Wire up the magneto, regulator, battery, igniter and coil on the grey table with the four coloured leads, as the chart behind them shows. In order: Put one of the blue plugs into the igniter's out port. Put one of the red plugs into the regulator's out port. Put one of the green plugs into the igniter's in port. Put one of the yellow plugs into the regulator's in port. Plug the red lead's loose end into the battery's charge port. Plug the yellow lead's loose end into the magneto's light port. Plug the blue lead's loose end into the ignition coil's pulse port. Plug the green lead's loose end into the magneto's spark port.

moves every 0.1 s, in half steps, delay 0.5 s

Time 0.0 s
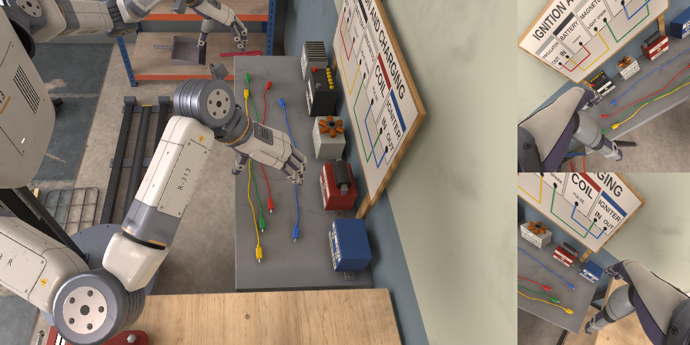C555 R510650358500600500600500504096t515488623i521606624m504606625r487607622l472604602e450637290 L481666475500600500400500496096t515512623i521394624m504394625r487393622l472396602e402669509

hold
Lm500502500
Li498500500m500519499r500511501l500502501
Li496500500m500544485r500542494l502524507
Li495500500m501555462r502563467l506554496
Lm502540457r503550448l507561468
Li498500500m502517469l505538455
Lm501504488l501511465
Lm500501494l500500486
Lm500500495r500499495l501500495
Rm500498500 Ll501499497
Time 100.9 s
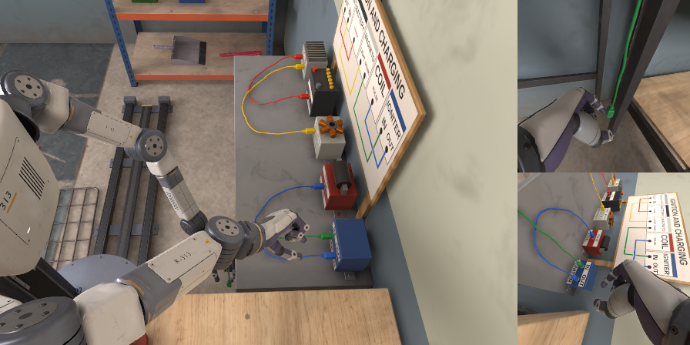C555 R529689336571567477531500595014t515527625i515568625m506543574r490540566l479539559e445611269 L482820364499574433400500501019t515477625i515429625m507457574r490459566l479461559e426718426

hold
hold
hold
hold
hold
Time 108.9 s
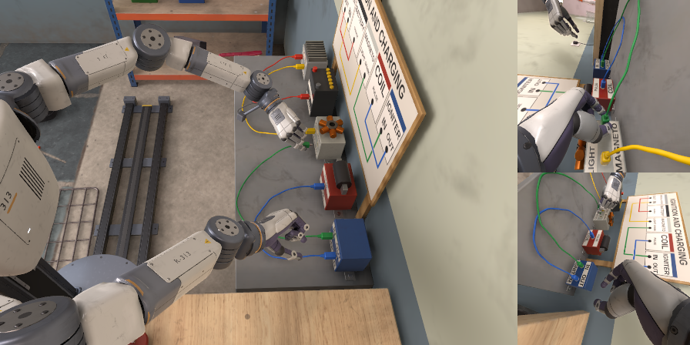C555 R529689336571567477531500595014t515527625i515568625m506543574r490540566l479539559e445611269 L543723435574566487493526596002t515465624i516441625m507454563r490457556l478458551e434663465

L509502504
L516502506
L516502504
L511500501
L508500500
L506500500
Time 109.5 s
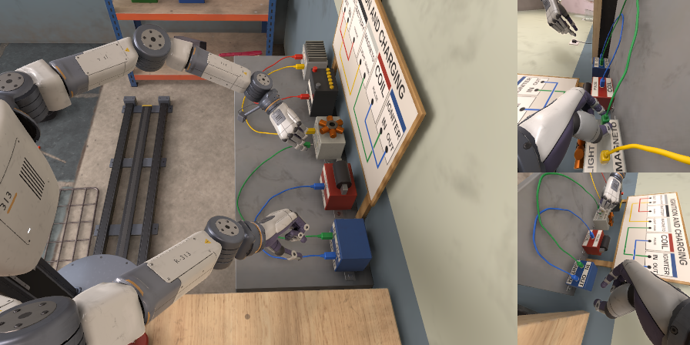C555 R529689336571567477531500595014t515527625i515568625m506543574r490540566l479539559e445611269 L543723435574566487493526596002t515465624i516441625m507454563r490457556l478458551e435663465

L506500500
hold
hold
hold
L505498503t501476490i504524489
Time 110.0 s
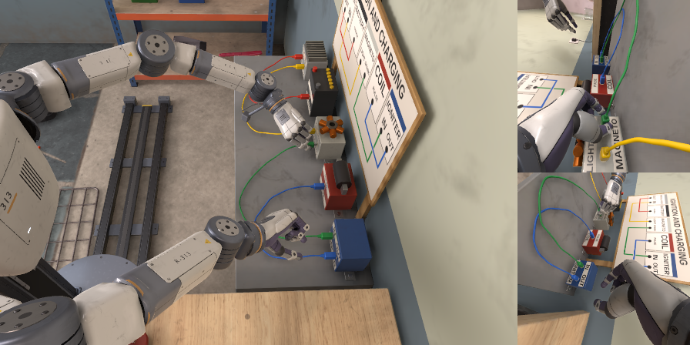C555 R529689336571567477531500595014t515527625i515568625m506543574r490540566l479539559e445611269 L546724435574566487493526596002t515465624i516441625m507454563r490457556l478458551e437665461

L509498504t501475489i505526488
L511498503t501474489
L513500502
L516498504
L518498503
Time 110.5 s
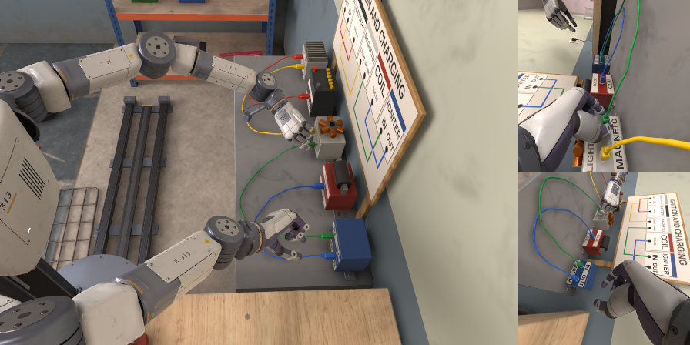C555 R529689336571567477531500595014t515527625i515568625m506543574r490540566l479539559e445611269 L546724435574566487493526596002t516465624i516441625m507454563r490457556l478458551e437665461

L520498505
L520498505
hold
Lt502474489
hold
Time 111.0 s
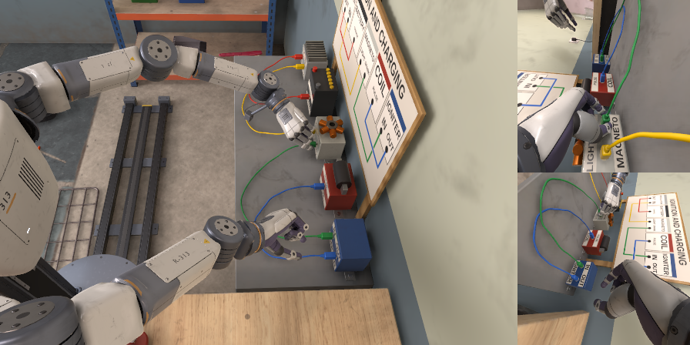C555 R528689336571567477531500595014t515527625i515568625m506543574r490540566l479539559e445611269 L548724436574566487494526596002t516465624i517441625m507455563r490457556l478458551e440666458

hold
L505500503t501487495i502514495
L498500501t499500500i500501500e493486512
L498500499t500502500i500498500
Lt500503500i499496500
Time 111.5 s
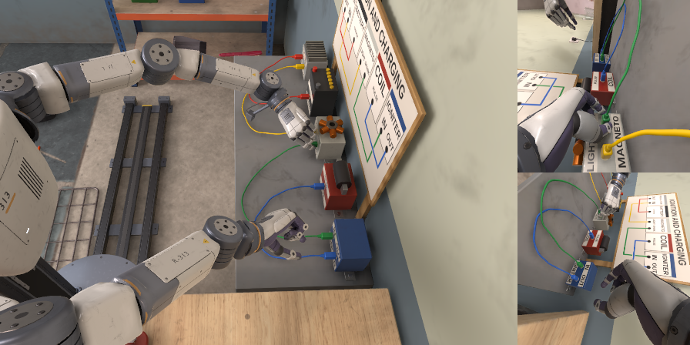C555 R528689336571567477531500595014t515527625i515568625m506543574r490540566l479539559e445611269 L549723436574566487494526596002t516464624i516441625m507455563r490457556l478458551e441667456

Lt500510500i499489500m500500502r500501502l500501501
L498498501t500512500i499488500m500502507r501503503l500501504
L490486501498504501500t499509500i499493500m500500506r500502506l500501503
L480472502496506499500t500503500m499500506r500501504l501501505
L465458502491508498500m499501505r500500503
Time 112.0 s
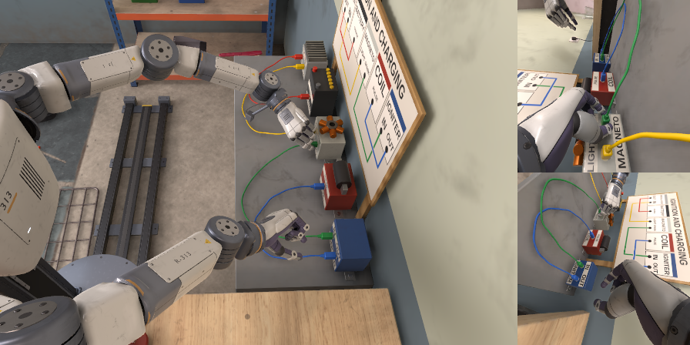C555 R529689336571567477531500595014t515527625i515568625m506543574r490540566l479539559e445611269 L548723436574566487493526596006t516468624i516438625m507455563r490457556l478458551e440665458

L452448501487510498500r500500502l500500503
L444442501485510498500m500500502r500500502l500500502
L442444500485510498500m500500501r500500502
L446452501487510499500r500500502
L452460499489508499500m500500501r500500502l501500501
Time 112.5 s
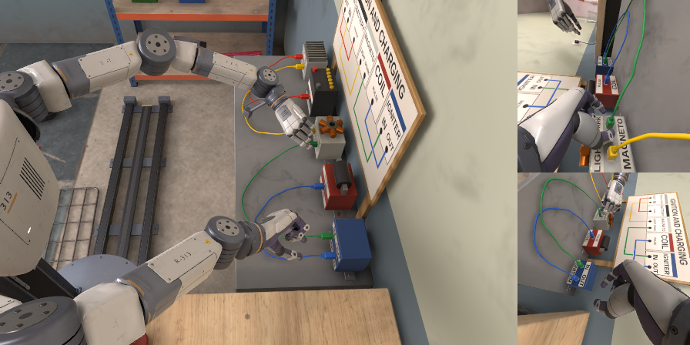C555 R529689336571567477531500595014t515527625i515568625m506543574r490540566l479539559e445611269 L546719436574565484496528596021t515478624i515428625m506455571r490460562l478460556e438663461

L460468499493506498500
L469476501493504498500
L484486501l500501500
L494496500
hold
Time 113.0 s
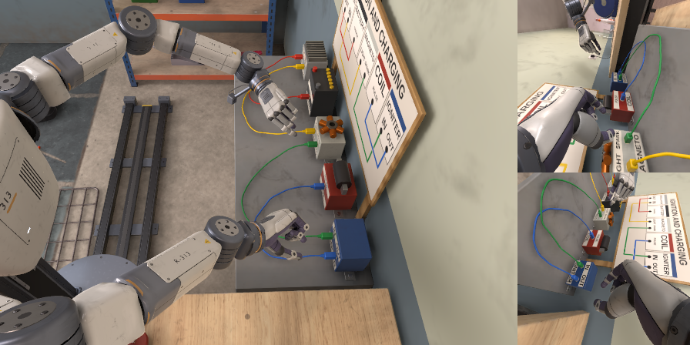C555 R529689336571567477531500595014t515527625i515568625m506543574r490540566l479539559e445611269 L530704435573561469505540591020t515478624i515428625m506457574r490460565l478460559e423655476

hold
hold
hold
hold
hold
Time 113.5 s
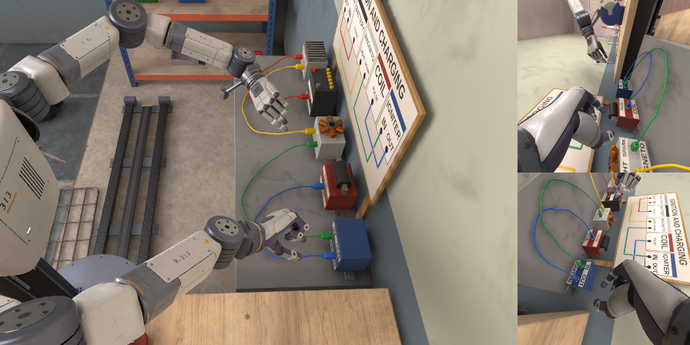C555 R529689336571567477531500595014t515527625i515568625m506543574r490540566l479539559e445611269 L526701435573559466507543590020t515478624i515428625m506457574r490460566l479461559e419654478

hold
hold
hold
hold
hold
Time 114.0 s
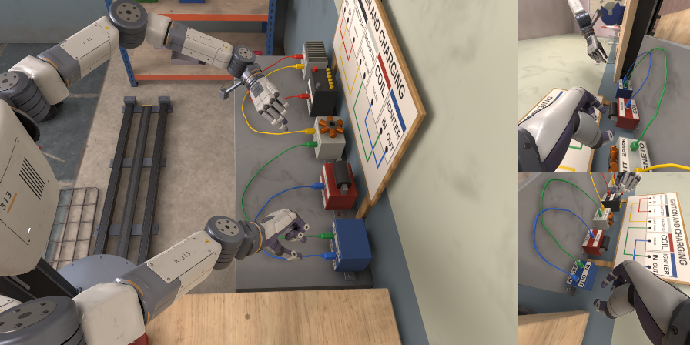C555 R529689336571567477531500595014t515527625i515568625m506543574r490540566l479539559e445611269 L526701435573559466507543590020t515478624i515428625m506457574r490460566l479461559e419654478

hold
hold
hold
hold
hold
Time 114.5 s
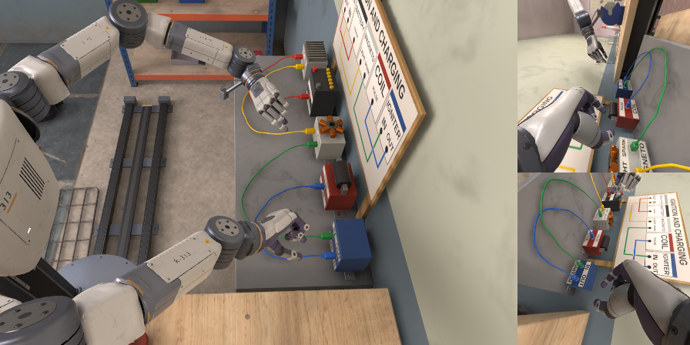C555 R529689336571567477531500595014t515527625i515568625m506543574r490540566l479539559e445611269 L526701435573559466507543590020t515478624i515428625m506457574r490460566l479461559e419654478

done
